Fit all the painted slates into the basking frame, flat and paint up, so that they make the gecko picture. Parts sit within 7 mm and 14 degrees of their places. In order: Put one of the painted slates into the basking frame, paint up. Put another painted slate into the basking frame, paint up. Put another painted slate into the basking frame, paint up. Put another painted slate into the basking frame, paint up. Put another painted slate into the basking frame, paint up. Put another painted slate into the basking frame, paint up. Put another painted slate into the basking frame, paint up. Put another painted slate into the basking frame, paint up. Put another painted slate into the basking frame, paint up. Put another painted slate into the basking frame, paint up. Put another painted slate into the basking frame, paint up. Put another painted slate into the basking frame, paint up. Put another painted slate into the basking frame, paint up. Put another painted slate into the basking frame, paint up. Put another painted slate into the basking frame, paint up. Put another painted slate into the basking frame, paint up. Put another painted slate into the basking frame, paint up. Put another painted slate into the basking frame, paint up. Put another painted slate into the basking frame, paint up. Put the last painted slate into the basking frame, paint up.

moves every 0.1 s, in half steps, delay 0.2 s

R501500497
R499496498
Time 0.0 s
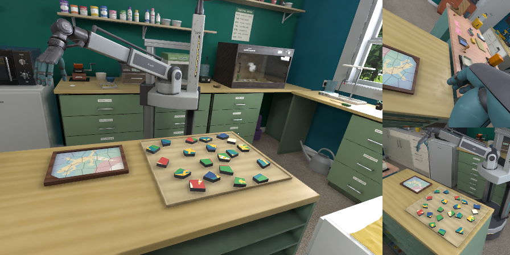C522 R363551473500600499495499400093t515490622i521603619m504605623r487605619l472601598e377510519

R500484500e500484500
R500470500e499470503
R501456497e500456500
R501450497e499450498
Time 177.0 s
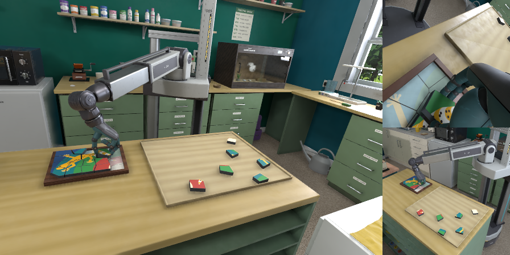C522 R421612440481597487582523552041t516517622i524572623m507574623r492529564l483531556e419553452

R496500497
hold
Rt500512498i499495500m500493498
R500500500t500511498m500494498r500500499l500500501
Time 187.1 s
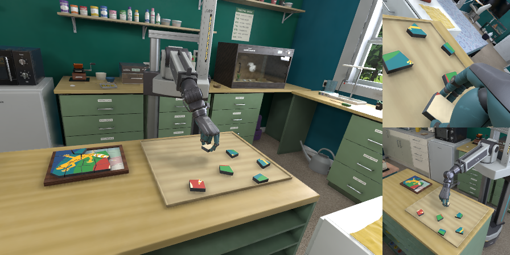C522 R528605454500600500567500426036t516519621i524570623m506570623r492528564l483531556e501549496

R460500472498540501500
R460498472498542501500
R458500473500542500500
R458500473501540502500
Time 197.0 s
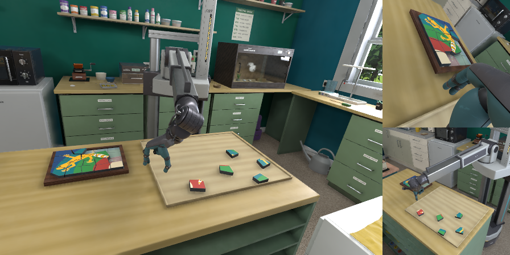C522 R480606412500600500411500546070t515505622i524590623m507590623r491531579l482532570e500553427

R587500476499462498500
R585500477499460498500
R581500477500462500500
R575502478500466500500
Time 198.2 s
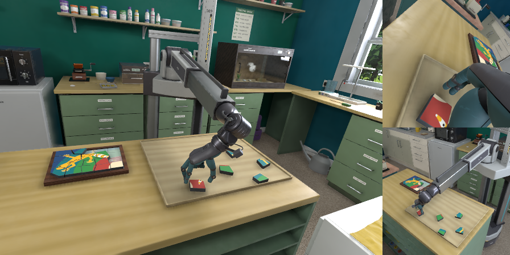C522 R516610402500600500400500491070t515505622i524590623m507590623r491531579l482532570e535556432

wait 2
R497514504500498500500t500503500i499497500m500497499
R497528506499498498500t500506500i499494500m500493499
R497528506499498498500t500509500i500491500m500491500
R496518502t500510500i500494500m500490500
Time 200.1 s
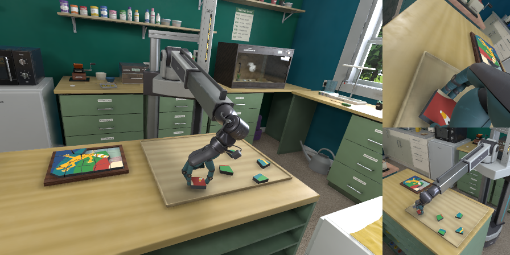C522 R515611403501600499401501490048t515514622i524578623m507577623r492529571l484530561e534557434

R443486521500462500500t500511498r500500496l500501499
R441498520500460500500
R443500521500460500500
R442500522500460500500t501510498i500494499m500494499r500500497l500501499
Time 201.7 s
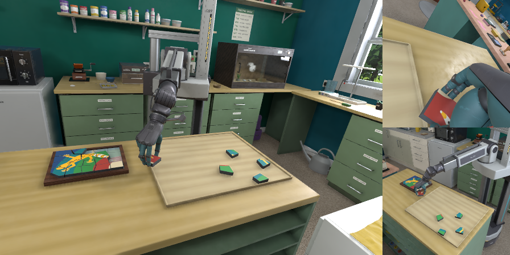C522 R471604421500600500463500407049t515514622i524578623m506578623r492529564l483531556e478550472

R443500521500460500500i499494500
R442500520500460500500t500512498
R442500520500460500500
R442500522500460500500
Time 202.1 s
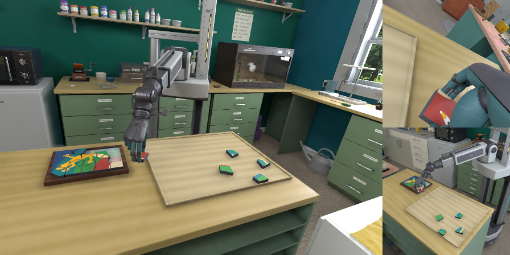C522 R459604425500600500491500400048t515514622i523577623m506577623r492529564l483531556e461549478

R443500521499462498500
R445500520496462497500
R447500519492462498500
R451506519489466497500
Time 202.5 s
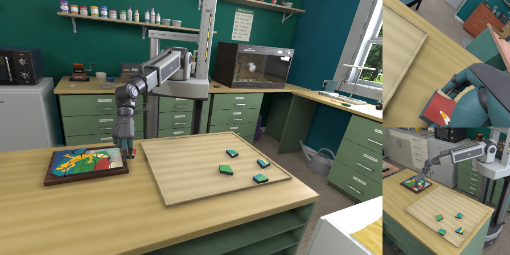C522 R447604430500600499519499402048t515514622i523577623m506577623r492529564l483531556e445550480

R458514515488472495500
R473520510491482496500
R488522504
R496514502
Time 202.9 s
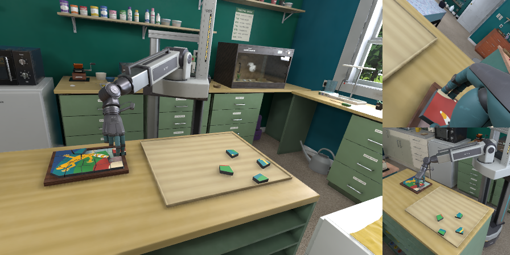C522 R437605434503600492542492410048t515514622i523577623m506577623r492529564l483531556e431553484

R499506498500500500500
hold
hold
hold
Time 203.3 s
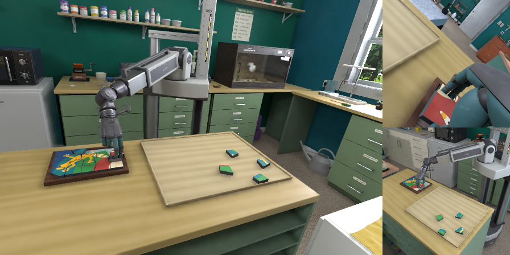C522 R435608435505599490545489411048t515514622i523577623m506577623r492529564l483531556e428556484

R500504500
R500508500
R500512500
R499512498
R499512498
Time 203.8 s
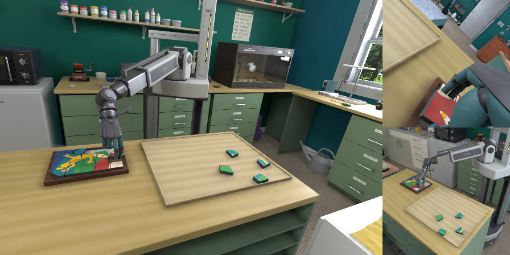C522 R436609435505599490545489411048t515514622i523577623m506577623r492529564l483531556e428557484

R498508496
R494502492
R493498490
R493498490
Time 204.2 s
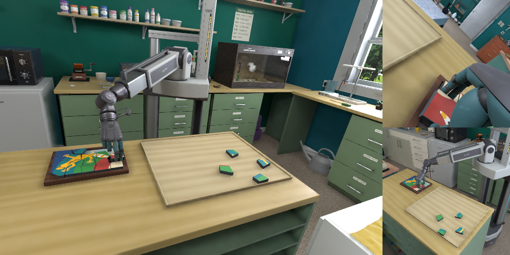C522 R435612434505599490545489411048t515514622i523577623m506577623r492529564l483531556e428559484

R493502495491498496500
R494506501480498488500
R497506504481500490500
hold
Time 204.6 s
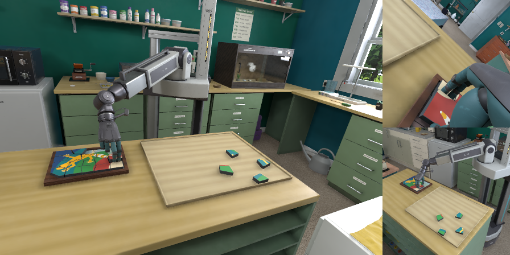C522 R434612433506599488545487412048t515514622i523577623m506577623r492529564l483531556e426559483

hold
hold
R499502498t500507499i500496500m500496500
R499504498t500501500i500499500m500499500r500500499
Rt500499500i500501500m500501500r500499500
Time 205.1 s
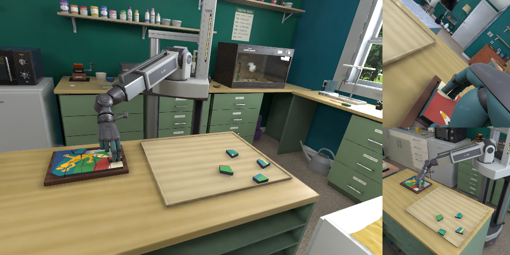C522 R434612433510597480545478413048t515514622i523577623m506577623r492529564l483531556e424563487

Rr499500500
Rt500499500i500501500m500501500r500501500
Rt500499500i500501500r500501500
R499498498t500495500i500504500m500504500r500500499
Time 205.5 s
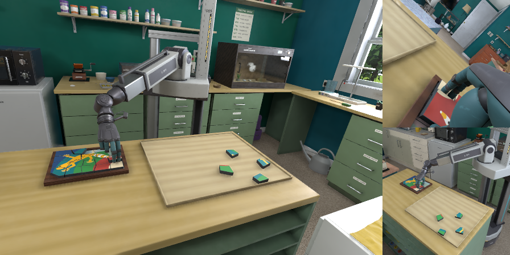C522 R434613433510597480545478413051t515513622i524579623m506579623r492529565l483531556e424563487

R500494500t500493500i500508500m500508500r500500504l500500502
R504478500503500501500i500508500m500508500r500499506l499500508
R518462499506500503500t500499500r499502510l500500506
R551466502513498507500r499502507l499501509
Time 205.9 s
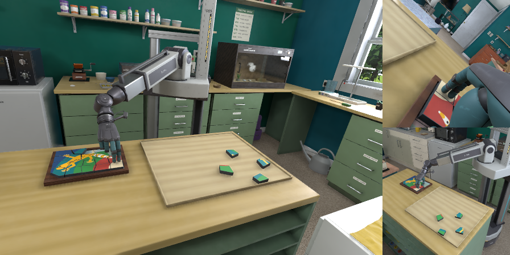C522 R434612433510597480544478413060t514508622i524583623m506583623r492529566l483531557e424563487

R585480507518496508500r499502506l499501507
R608492508522496511500l500501506
R616496508522496511500
R617498510515496508500l500501502
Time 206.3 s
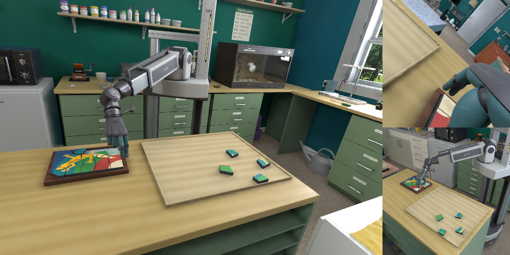C522 R443606434506599488546487412066t514507622i524588623m506588623r491531576l482532567e434555485

R615500511509496504500
R616502513504494503500
R613500512
R613500512499496498500
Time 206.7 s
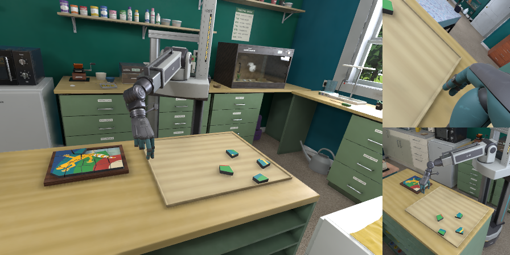C522 R468606437500600500549500413066t514507622i524588623m506588623r491531578l482532570e456551483

R613500512499496498500
R616500513501494497500
R613500512
R613500512499496498500
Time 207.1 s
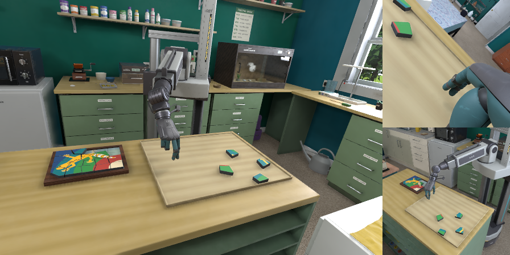C522 R492606439499600500552500414066t514507622i524588623m506588623r491531578l482532570e476550485

R613500512499494498500
R613500512
R613500512500496500500
R613500512500496500500
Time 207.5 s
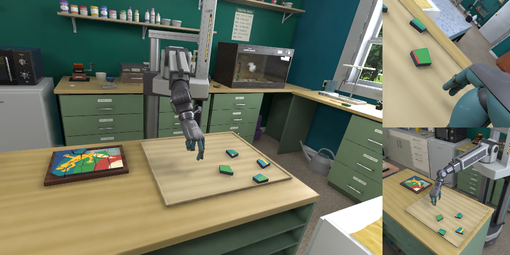C522 R516606442499600500555500416066t514507622i524588623m506588623r491531578l482532570e494550487

R613500512499494498500
R615500511501494497500
R613500512501496497500
R611500513501496497500
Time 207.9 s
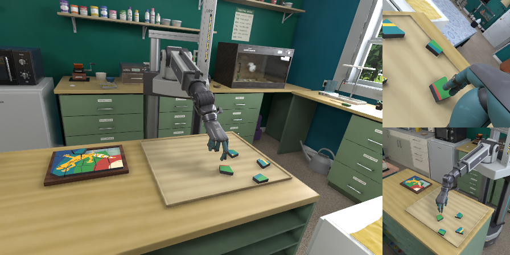C522 R540606444499600500557501418066t514507622i524588623m506588623r491531578l482532570e514551488

R611500513499496498500
R606500511499496498500
R600500510499496498500
R586500508502496499500
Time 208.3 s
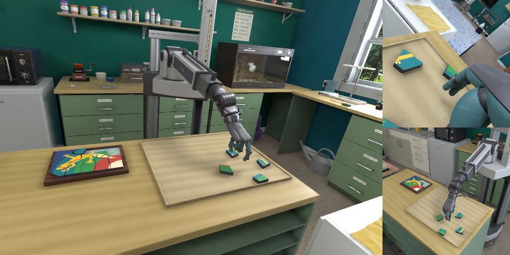C522 R564606447499600500560501420066t514507622i524588623m506588623r491531578l482532570e533551489

R576500507502496499500
R560506506
R546514505499498498500
R526520502
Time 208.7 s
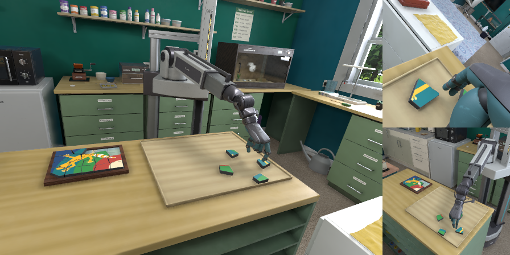C522 R584606449499600501562501421066t514507622i524588623m506588623r491531578l482532570e549551489

R511520499
R502512499
hold
hold
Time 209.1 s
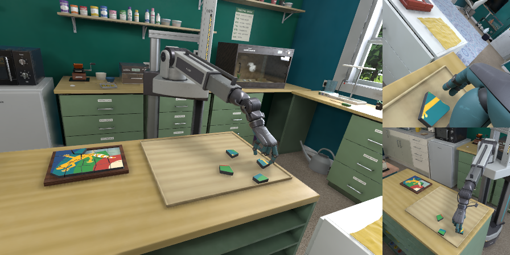C522 R591610450500600500563500422066t514507622i524588623m506588623r491531578l482532570e555555489

hold
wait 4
R499514498t501504500i500499500m500497500
R500526500501502497500t501507500i500496500m500493500
R500528500t500510500i500492500m500490500
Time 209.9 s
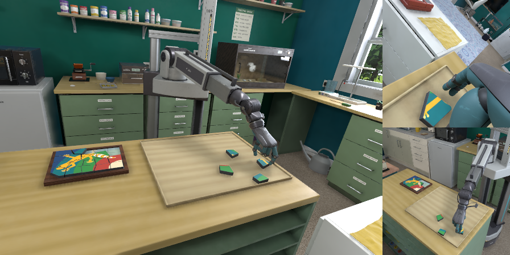C522 R591610450500600500563500422066t514507622i524588623m506588623r491531578l482532570e555555489

R499518498t500509500i500490500
Rt500507500i500491500m500495500
R497502499t500497500i500496500m500499500
Rt500495499i500499500m500498499
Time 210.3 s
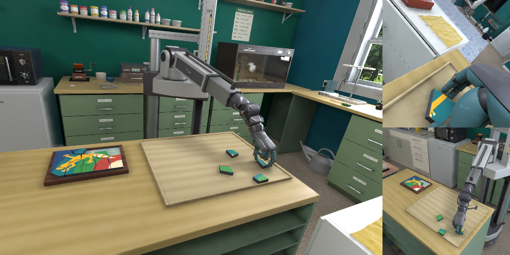C522 R591615450501600500562500421049t515516622i524580623m506579623r491531578l482532570e555559489

R499502498t500501499i500498500m500496499r500500498l501500499
Rt501509498i499493499m500492498r500499496l501499496
Rt501512498i499493499m500492498r500499496l502499496
Rt501511498i500493499m500492498r500499496l502499496
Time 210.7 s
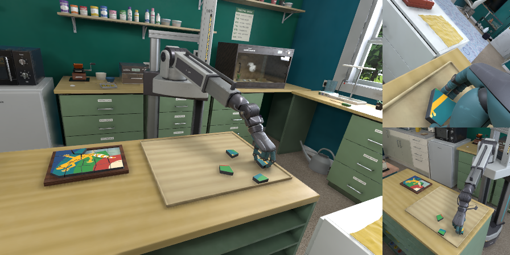C522 R591616450501600500562500421048t515514622i524577623m506577623r491531578l482532570e555560489

R497496499r500499496l502500496
R497476499m499492499r500499496l501499496
R490454498t500511498r500499496l501499496
R462446497501500502500r500499496l500499496
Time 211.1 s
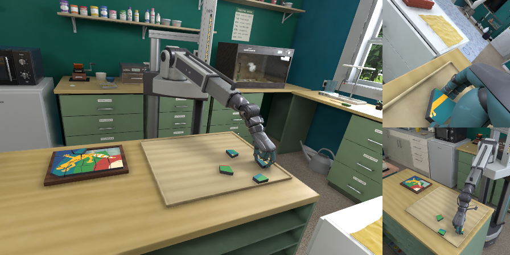C522 R591616450501600500562500421045t516515622i524575623m507575622r491530573l483531564e555560489

R429450495499502503500r500499496
R402468496r500499496l500500498
R389484496500504500500r500500496l500501498
R384496496
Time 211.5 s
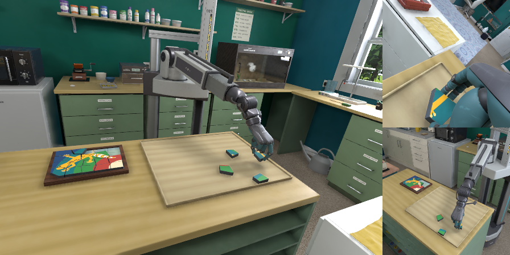C522 R584606450500600500561500421045t516515622i524575623m506575623r492529569l483530559e549551489

R386500495500504500500
R386500495500504500500r500500497
R386500495501504502500
R384500494501504502500
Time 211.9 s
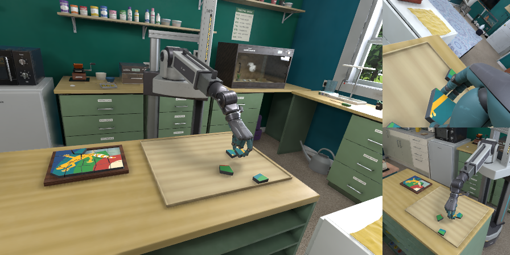C522 R561604449500600500560500420045t516515622i524575623m506575623r492529566l483531557e529549491

R384500494501504502500
R384500496
R384500496500504500500
R386500495500504500500
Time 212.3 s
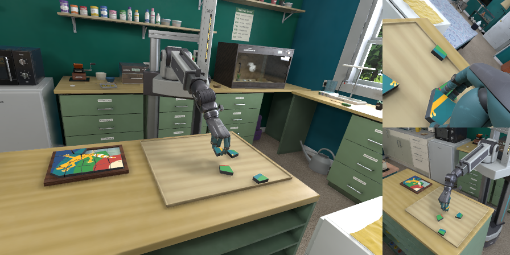C522 R537604449500600500557500418045t516515622i524575623m506575623r492528565l483531556e510549493

R384500494501504502500
R384500494501504502500
R384498494
R386498495501504502500t499512498m500493498
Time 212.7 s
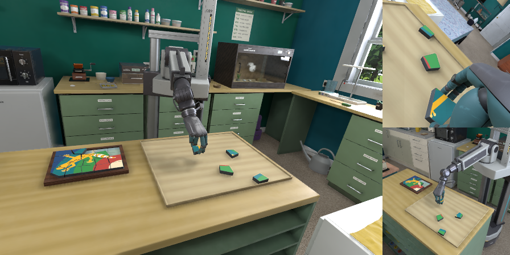C522 R513604448501600500555500417045t516515622i524575623m506575623r492528565l483531556e491549494

R386500495
R386500495501504502500
R385500493500504500500
R385500493500504500500
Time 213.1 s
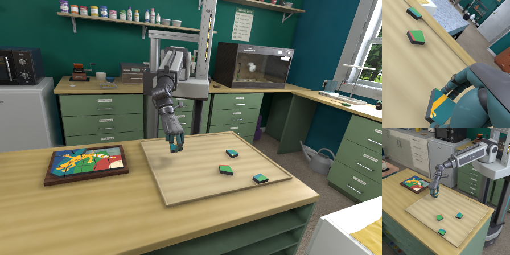C522 R489604448500600500553500415045t515515622i524575623m506575623r492528565l483531556e473549494

R386500495501504502500
R386500495501504502500
R386500495501504502500
R385502493501504502500
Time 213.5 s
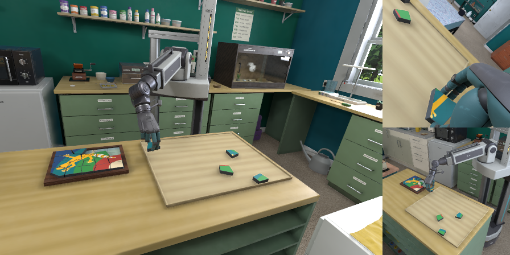C522 R465604447501600500551500414045t514515622i524575623m506575623r492528565l483531556e454549493

R386500495
R386500495501504502500
R388500494
R395500495500504500500
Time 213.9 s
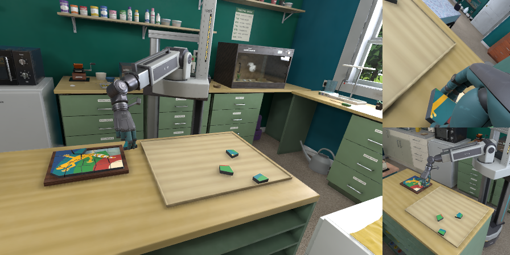C522 R442604447500600500549500413045t514515622i524575623m506575623r492528565l483531556e435549491

R404500495
R414500496497504499500
R426502497495502498500
R439508496495502498500t501512498i499494500m500492498
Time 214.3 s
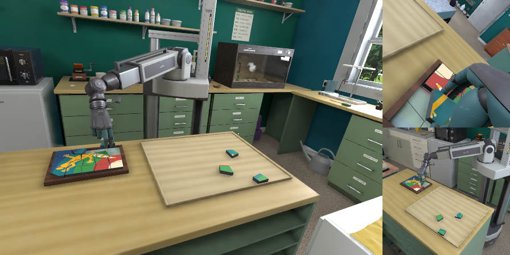C522 R419604446501600500547499412045t514515622i524575623m506575623r492528565l483531556e416550490

R453514498495502498500
R472520499
R488520499
R497512499498500501500
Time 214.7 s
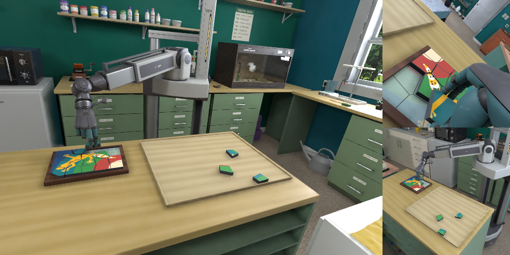C522 R406606446503600496545495411045t515515622i524575623m507575623r492528565l483531556e404552490

R499504498
hold
hold
hold
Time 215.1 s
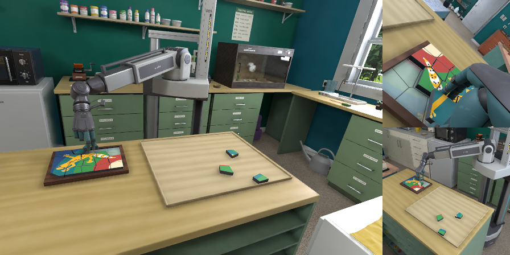C522 R404608446502600495545494411045t515515622i524575623m507575623r492528565l483531556e402555491

hold
R502500499
hold
R502500499
hold
Rt502512498
hold
R500502500499500498500
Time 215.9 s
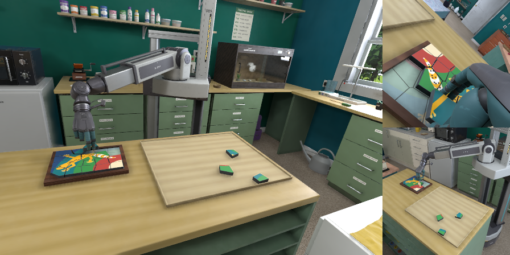C522 R405608446502600495545494411045t515515622i524575623m507575623r492528565l483531556e403555491

R501506502496502497500
R501508502
R500510500
R500510500
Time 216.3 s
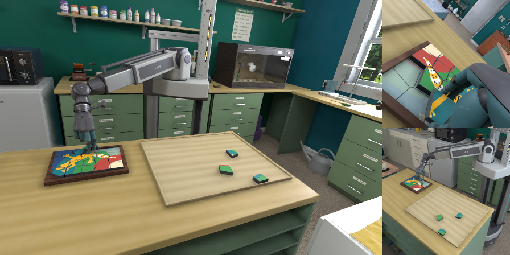C522 R405609446503600493545492411045t516515622i524575623m507575623r492528565l483531556e403556491

R499510498
R497508495
R495504491
R494500489
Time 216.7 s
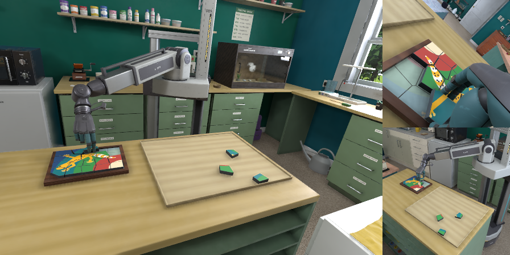C522 R405611446503600493544492411045t516515622i524575623m507575623r492528565l483531556e403558492

R494500489
R494500489497500499500
Rt499512498
R497500499
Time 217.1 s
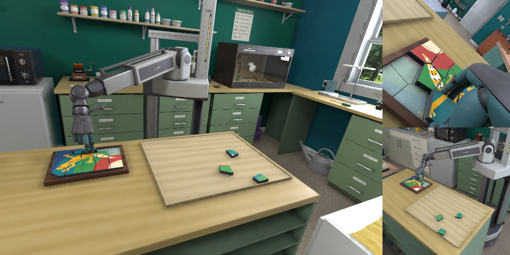C522 R404612444503600493545492411045t516515622i524575623m507575623r492528565l483531556e401558490

hold
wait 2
R501500497t500508499i500496500m500495499
Rt500502500i500499500m500499500r500500499
R501500497t500499500i500501500m500501500r501500500
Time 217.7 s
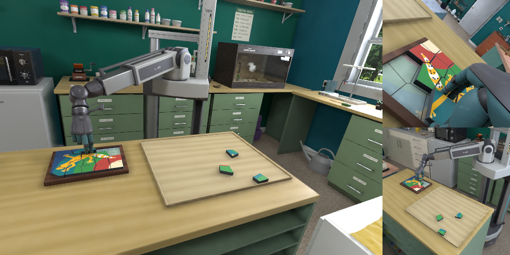C522 R403612444504600492545491411045t515515622i524575623m507575623r492528565l483531556e401559490

Rr499500500
Rt500499500i500501500m500501500r499500500
Ri500501500m500501500
R499498498t500497500i500504500m500504500r500500501l500500501
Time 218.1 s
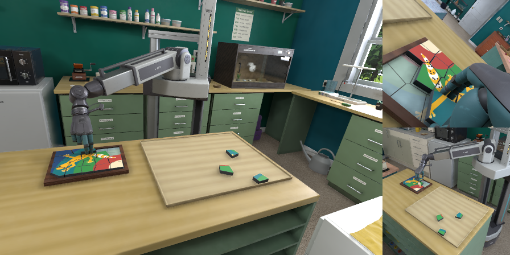C522 R403612444504600492544491411048t515513622i524576623m507577623r492528565l483531556e401559490

R499494498t500494500i500510500m500508500r500502505l500500506
R503478496503500501500t500492500i500511500m500510500r500501505l500499507
R511464494505500502500m500508500l500500506
R544466490509500504500t500498500r500501503l500500506
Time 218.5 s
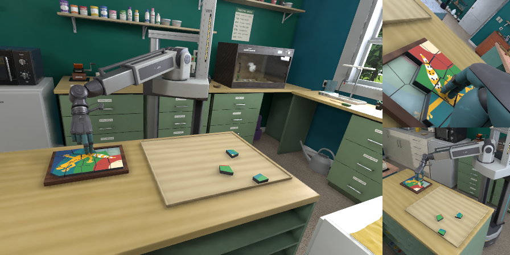C522 R403611444504600492544491411059t515509622i524583624m507582623r492529569l483531560e401558490

R581480486512498505500t500501500r500501503
R604490483510498506500r500501503l500500504
R610496482r500501503l500501502
R610500484r500501503l500501502
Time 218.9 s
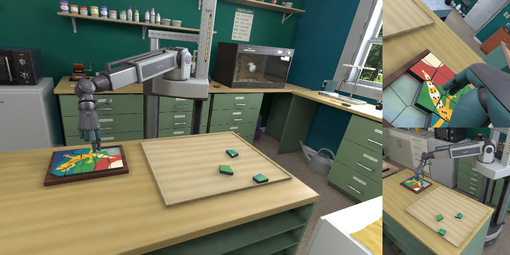C522 R414605442501600499545498411068t515505622i524588623m507588623r492530574l482530566e409552487

R612502488l500501502
R612500490l500501503
R613500491
R611500495502498499500
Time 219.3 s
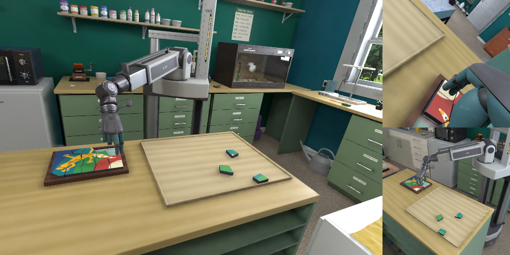C522 R438605439500600500545500411067t515506622i524588623m507588623r492531577l482531569e429550484

R611500500
R612500501
R612500506
R611500508
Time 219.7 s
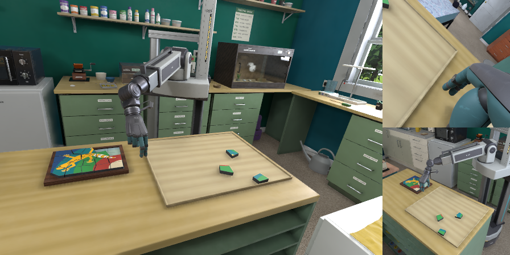C522 R461605438499600501546501411067t515506622i524588623m507588623r492532578l482532570e449550484

R610500511
R610500514499498498500
R610500518
R607500522
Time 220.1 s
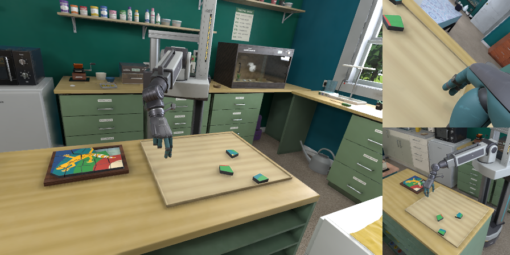C522 R485605440499600501546501411067t515506622i524588623m507588623r492532578l482532570e468549486

R605500523
R607502526
R606500529
R606500532
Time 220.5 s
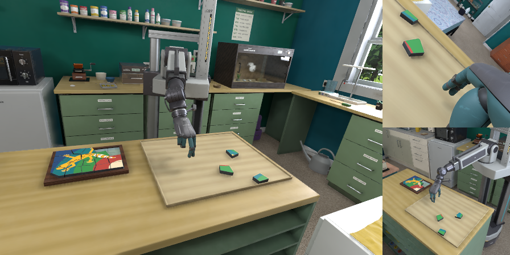C522 R508605444500600500547501412067t515506622i524588623m507588623r492532578l482532570e487549491

R603500536499498498500
R602500538
R599498540
R595500542
